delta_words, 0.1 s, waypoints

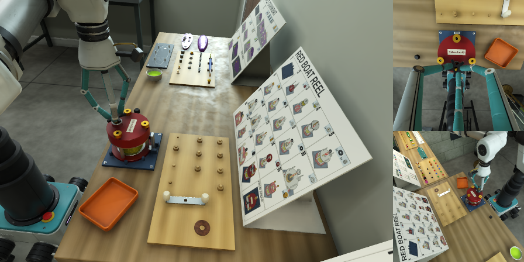R -190 398 475, 0 100 0, -53 0 -85, 17, tips 0 -23 199, 9 6 199, -9 6 200. Base. Camera 530, 4 68 73, 100 -6 0

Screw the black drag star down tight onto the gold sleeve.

R right 1 down 5 cw 2 close 15t500507498i492496497m508494497 B500500500
